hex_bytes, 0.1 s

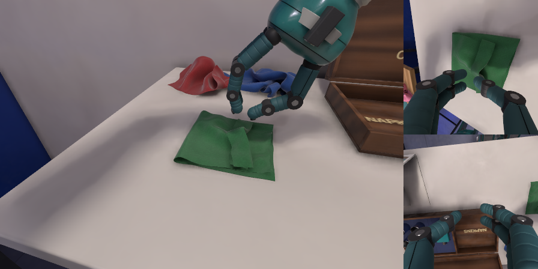R 325 -5 130, 0 100 0, -96 0 29, 30, tips 0 -24 146, 12 23 146, -12 23 147. L 67 123 253, -46 88 9, 87 47 -17, 10, tips 0 13 145, 12 -14 146, -12 -14 146. Base. Head 14 34. Camera 195, 0 57 82, 100 0 0

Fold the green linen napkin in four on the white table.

800800800800800800C268008008008008008008008008008057E87D979381C811F9C8008818448007A182A8007A282A800800800800800
